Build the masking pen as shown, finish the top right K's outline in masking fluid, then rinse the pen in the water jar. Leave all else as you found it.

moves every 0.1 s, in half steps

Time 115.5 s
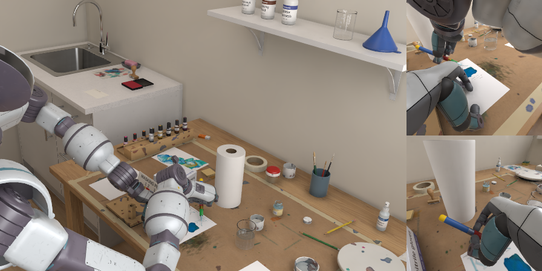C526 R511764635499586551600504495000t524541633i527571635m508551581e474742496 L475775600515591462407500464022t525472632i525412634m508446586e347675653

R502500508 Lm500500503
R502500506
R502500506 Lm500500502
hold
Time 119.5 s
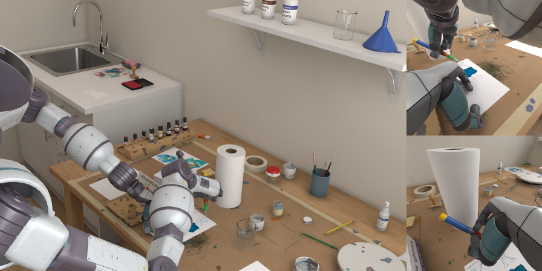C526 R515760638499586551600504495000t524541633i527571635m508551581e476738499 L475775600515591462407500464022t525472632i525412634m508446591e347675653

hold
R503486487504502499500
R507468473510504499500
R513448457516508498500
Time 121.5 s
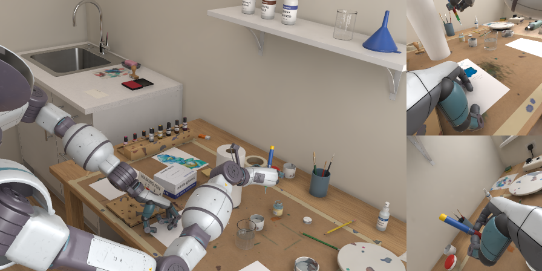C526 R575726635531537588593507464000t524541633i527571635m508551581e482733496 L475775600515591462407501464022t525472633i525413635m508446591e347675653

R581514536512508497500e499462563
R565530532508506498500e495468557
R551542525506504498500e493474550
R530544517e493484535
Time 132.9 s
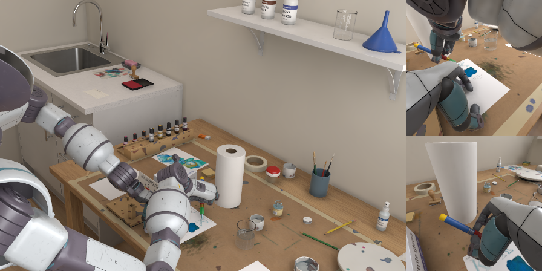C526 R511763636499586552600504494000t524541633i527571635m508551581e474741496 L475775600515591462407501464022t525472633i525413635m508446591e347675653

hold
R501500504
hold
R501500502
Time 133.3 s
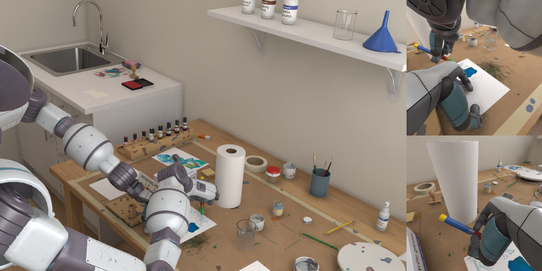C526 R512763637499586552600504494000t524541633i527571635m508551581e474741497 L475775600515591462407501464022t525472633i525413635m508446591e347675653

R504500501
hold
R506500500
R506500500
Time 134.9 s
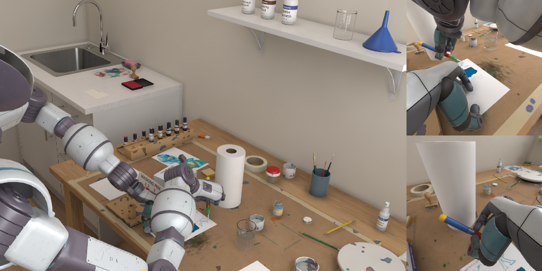C526 R517763637499586552600504494000t524541633i527571635m508551581e475739497 L475775600515591462407501464022t525472633i525413635m508446591e347675653

R499500504
R497500505
R497502505
R495502505
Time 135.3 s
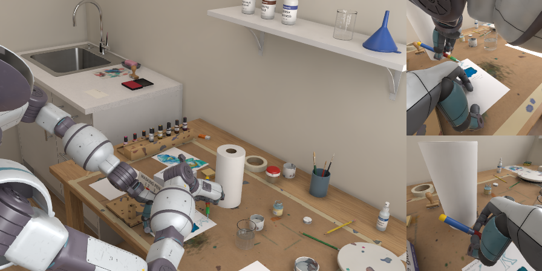C526 R517763638499586552600504494000t524541633i527571635m508551581e475739498 L475775600515591462407501464022t525472633i525413635m508446591e347675653

R493500506
R493500506
R495500505
R497500505
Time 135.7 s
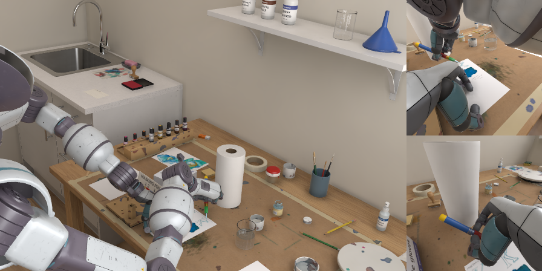C526 R515763639499586552600504494000t524541633i527571635m508551581e474739499 L475775600515591462407501464022t525472633i525413635m508446591e347675653

hold
R500498500
R499492498
R499484498
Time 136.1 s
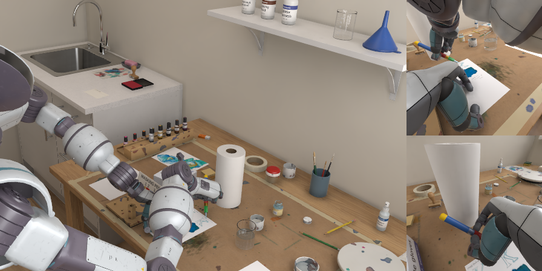C526 R515762639499586552600504494000t524541633i527571635m508551581e474739499 L475775600515591462407501464022t525472633i525413635m508446591e347675653

R500480500
R500486500
hold
hold
hold
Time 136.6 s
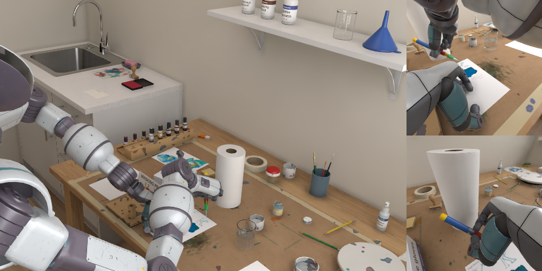C526 R515760639499586552600504494000t524541633i527571635m508551581e475739499 L475775600515591462407501464022t525472633i525413635m508446591e347675653

R503484487504502499500e510498485 L498482501
R503466472508504500500e514504469 L496458501
R506444455514506498500e512510455 L488438503499498498500t500502501i500498500m500500502
R507432444520510497500e511514443 L473432506498494499500t500503501i500497500
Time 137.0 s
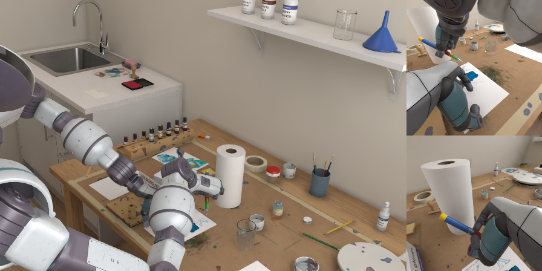C526 R516753633501582557600504492000t524541633i527571635m508551581e477740493 L474767600516591462407501463022t524472633i525412635m508446592e344670654

R513426436524512495500e511514437 L444434516493490498500
R521432436524512497500e509516435 L418444527491484496500t500502500
R536442436528514496500e504518432 L406452535490482494500
R549450436530516496500e500518432 L403458538490482494500
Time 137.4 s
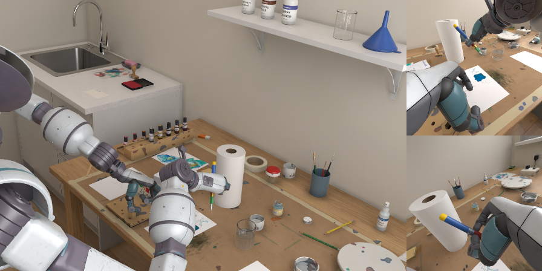C526 R521737620510570571598503483000t524541633i527571635m508551581e479743479 L458754606523589460412502453027t524475633i525409635m508446593e322666656

R561460435532516495500e495518431 L402474542488480495500
R570468437532516495500e492518434 L404492550488480495500
R573472440534516495500e490518441 L406512558490480494500
R571474443534516495500e487518446 L412526562490482494500
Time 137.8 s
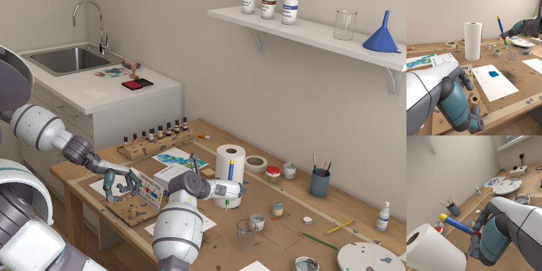C526 R534729608520553582596505474000t524541633i527571635m508551581e478747465 L440750615532585458419502442027t524475633i525409635m508446593e293667651

R569482443529516494500e483518453 L417532561490482494500
R566492446527514494500e481518462 L428528555491484496500
R550508463518510497500e484514473 L450520537493490498500
R533520478508506498500e489510484 L472512520498494499500
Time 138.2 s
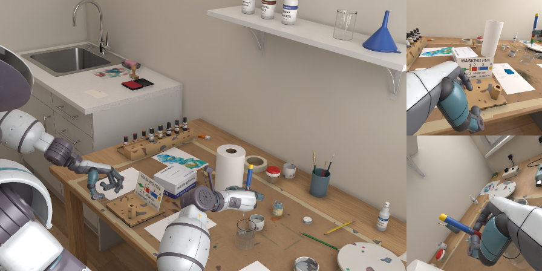C526 R550726596530533589593509465000t524541633i527571635m508551581e475750456 L423756627541580456427500432027t524475633i525409635m508446593e276668645

R518518491 L490506509
L499504502
L500500500
hold
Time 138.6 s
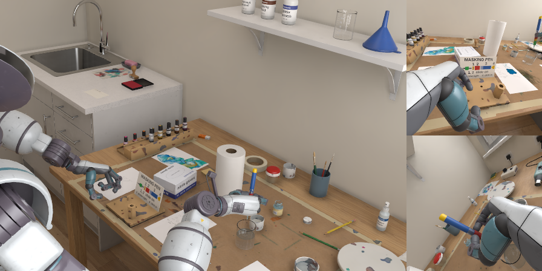C526 R552728595532532589593508464000t524541633i527571635m508551581e474751455 L422757629542580457428500431027t524475633i525409635m508446593e275668644

hold
hold
hold
R501520496502500499500
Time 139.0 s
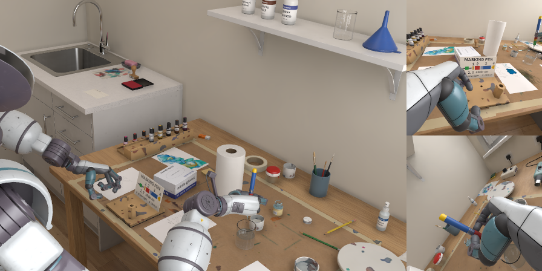C526 R552728595532532589593508464000t524541633i527571635m508551581e474751455 L422757629542580457428500431027t524475633i525409635m508446593e275668644

R501542489504500499500
R498556484e479516477
R496554485e481514476
R496556485e479514479
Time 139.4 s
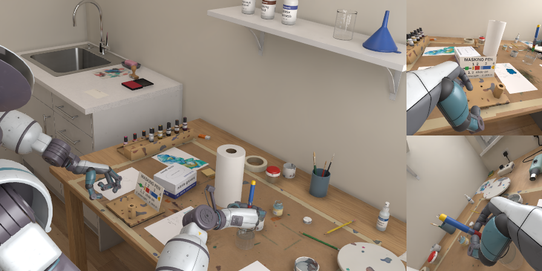C526 R552740592532531590593509464000t524541633i527571635m508551581e469754451 L422757629542580457428500431027t524475633i525409635m508446593e275668644

R494550487
R491530496
R487508506
R486500496
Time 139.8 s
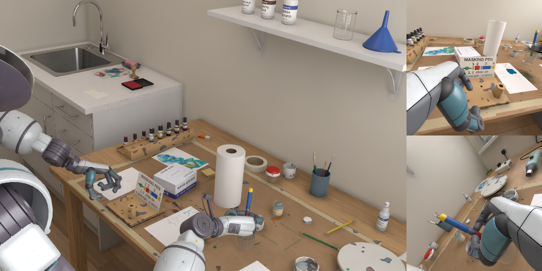C526 R550745591532530590593508464000t524541633i527571635m508551581e466756449 L422757629542580457428500431027t524475633i525409635m508446593e275668644

R491500484
R509500481
R525498487
R528500503e518488503
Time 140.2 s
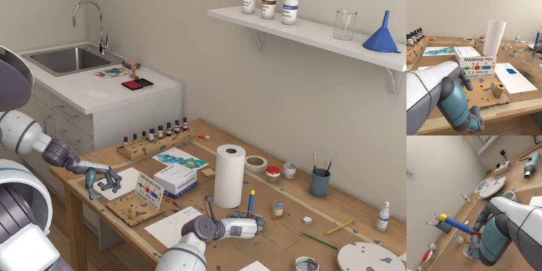C526 R552745588532531590593509464000t524541633i527571635m508551581e466756447 L422757629542580457428500431027t524475633i525409635m508446593e275668644

R522500519
R503498526
R486500525
R474498511
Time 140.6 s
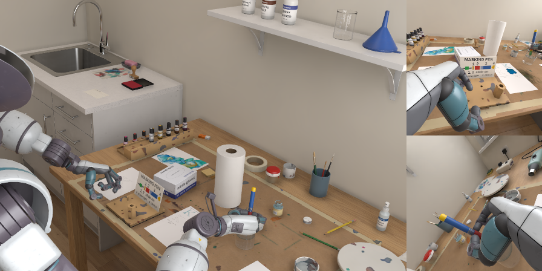C526 R553745592532531590593509464000t524541633i527571635m508551581e467756451 L422757629542580457428500431027t524475633i525409635m508446593e275668644

R470498498
R481500483e496502478
R496502472
R514502475
